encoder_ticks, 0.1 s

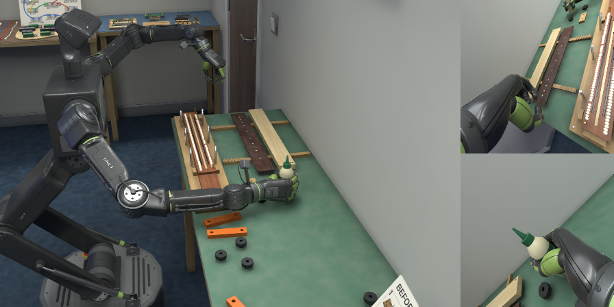R joints 44 50 -38 64 140 -17 5, 691 -365 80, 57 82 -9, 82 -57 1, 3, tips 15 36 123, 21 57 124, 4 51 123, -12 54 120, -27 72 109. L joints 113 56 -100 92 106 -62 -5, 536 241 172, 0 0 -100, -76 65 0, 6, tips 17 -32 107, 18 -62 108, 7 -44 74, -10 -40 66, -21 -39 60. Torso joints 336. Base. Camera 276 -1684 916, 15 86 -48, 99 -17 0
2546,2618,1614,2778,3646,1856,2100,3,15,36,123,21,57,124,4,51,123,-12,54,120,-27,72,109,3337,2689,912,3096,3254,1339,1991,6,17,-32,107,18,-62,108,7,-44,74,-10,-40,66,-21,-39,60,336,0,0,2048

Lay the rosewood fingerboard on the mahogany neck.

2532,2605,1632,2766,3647,1848,2081,0,15,45,121,20,51,121,4,51,123,-12,52,120,-27,72,109,3337,2689,913,3096,3254,1339,1991,6,17,-33,107,18,-62,108,7,-44,74,-10,-41,65,-21,-39,60,336,0,0,2048
